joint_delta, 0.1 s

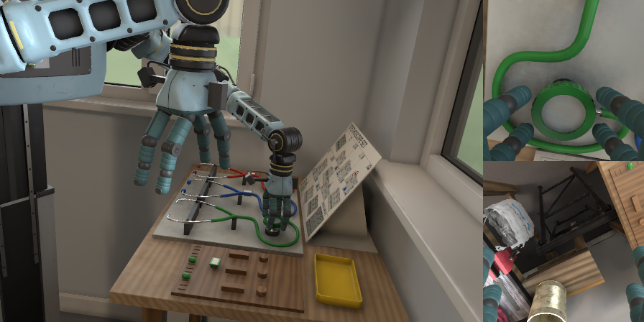R joints 81 17 -67 75 -104 108 144, 535 -68 334, 0 0 -100, 0 100 0, 112, tips 19 -66 131, 19 66 131, -19 66 131, -19 -66 131. L joints 27 60 -46 80 -115 72 143, 445 422 43, 0 0 -100, -64 77 0, 53, tips 18 35 131, 19 -35 131, -19 -35 131, -19 35 131. Torso joints 844. Base. Camera 868 -474 522, -49 81 -31, 83 54 9

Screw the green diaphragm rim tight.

L500500500500500500500498t500497500i500502500m500505500r500498500 B500500500
